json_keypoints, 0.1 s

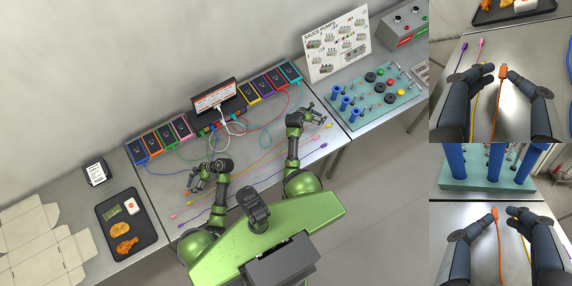R 474 -666 798, -29 -81 -52, -94 13 32, 20, tips 0 -19 146, 12 18 146, -12 17 146. L 472 131 801, -16 84 -52, 96 1 -28, 20, tips 0 19 145, 12 -18 146, -12 -18 147. Base. Camera -215 157 2608, 42 -13 -90, -47 -88 -10
{"right": {"points": [509.0, -569.1, 860.4, 493.0, -668.4, 792.0, 455.7, -663.2, 804.7], "thumb": [0.0, -19.4, 145.7], "index": [11.5, 17.6, 146.2], "middle": [-11.5, 17.3, 146.1]}, "left": {"points": [491.2, 30.3, 862.6, 491.4, 131.5, 794.9, 452.5, 130.9, 806.1], "thumb": [0.0, 19.4, 145.3], "index": [11.5, -18.2, 146.5], "middle": [-11.5, -18.1, 146.8]}, "base": [0.0, 0.0, 0.000]}

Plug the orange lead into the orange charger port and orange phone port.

{"right": {"points": [508.6, -575.8, 855.1, 492.5, -675.1, 786.8, 455.4, -669.9, 799.4], "thumb": [0.0, -20.1, 145.5], "index": [11.5, 17.5, 146.3], "middle": [-11.5, 17.7, 146.2]}, "left": {"points": [489.9, 34.1, 856.1, 490.1, 135.2, 788.4, 451.2, 134.7, 799.6], "index": [11.5, -18.3, 146.4]}}
